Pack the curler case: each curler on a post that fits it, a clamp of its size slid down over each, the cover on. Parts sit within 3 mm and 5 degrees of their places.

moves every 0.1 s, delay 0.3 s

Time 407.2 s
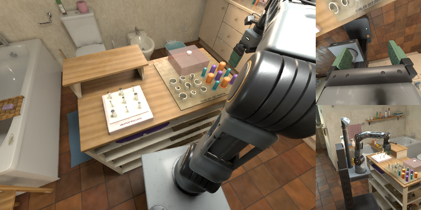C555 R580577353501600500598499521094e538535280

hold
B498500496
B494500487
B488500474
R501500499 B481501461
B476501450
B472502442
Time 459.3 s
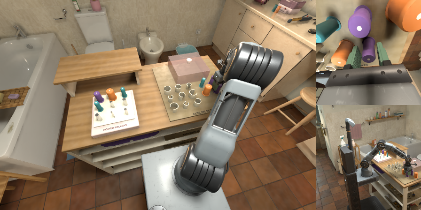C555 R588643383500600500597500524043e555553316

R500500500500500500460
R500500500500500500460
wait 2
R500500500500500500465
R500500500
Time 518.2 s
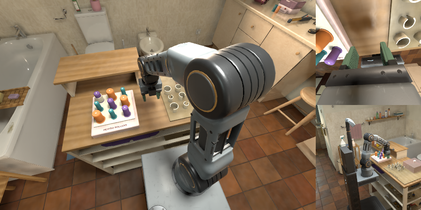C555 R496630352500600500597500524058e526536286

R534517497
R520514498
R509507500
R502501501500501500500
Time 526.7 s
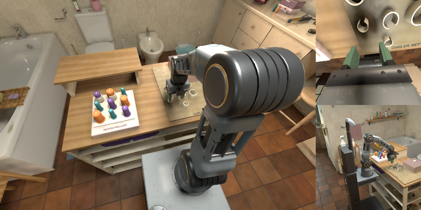C555 R526633355500600500597501524053e532536286

R509507500
R502502500501501500500
hold
R500500500500500500500
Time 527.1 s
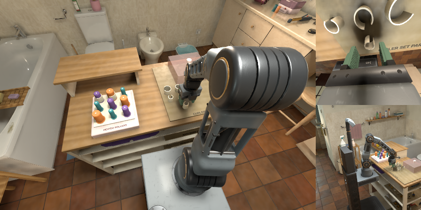C555 R536639354500600500597500524053e533537288

hold
R500505500500500500488
R500514500
R501519500
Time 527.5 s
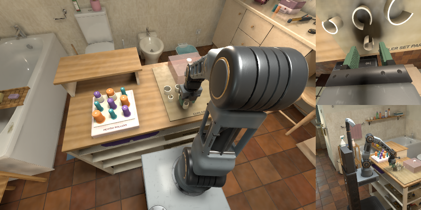C555 R537639354500600500597500524053e534537288

R501519500
R500514500
hold
R500501500
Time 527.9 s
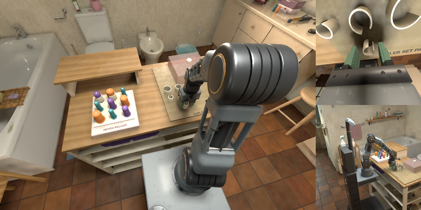C555 R537646354500600500597500524041e534538293

hold
R500500500
hold
hold
R500500500500500500460
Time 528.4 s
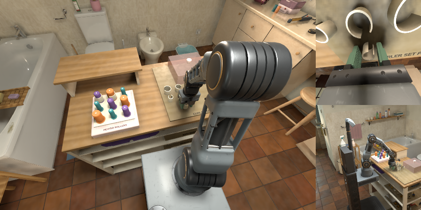C555 R537648354500600500597500524041e534538295

hold
hold
hold
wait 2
R495494501
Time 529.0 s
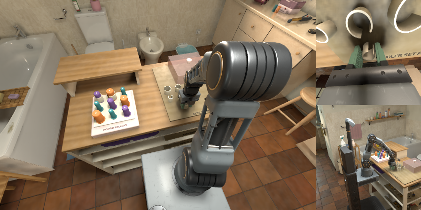C555 R537648354500600500597500524030e534538295

R487482502
R475475504
R463476506
R456479508
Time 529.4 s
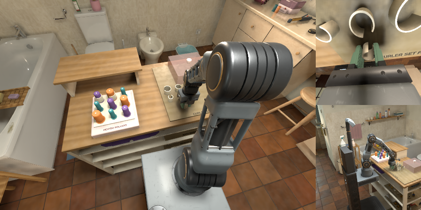C555 R534644355500600500597500524028e533538292

R453481508
R452483507
R451485508
R450486508499499500500
